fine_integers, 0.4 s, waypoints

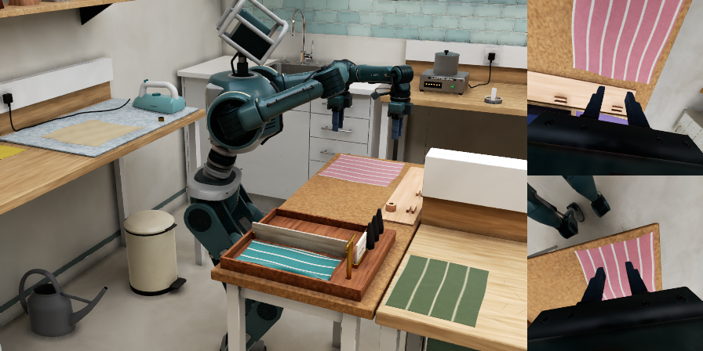R 347 143 1028, 0 -1 -100, 29 96 -1, 37. L 555 79 1029, 0 0 -100, 30 96 0, 37. Base. Camera 438 -1936 1642, -16 92 -36, 99 17 0
34712,14311,102834,-4679,-31026,111,3666,55453,7942,102869,-4687,-31029,33,3679,0,0,0

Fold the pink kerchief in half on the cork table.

34633,13949,89283,-4550,-31026,114,3666,55583,7584,89237,-4554,-31042,7,3679,15,-49,-8
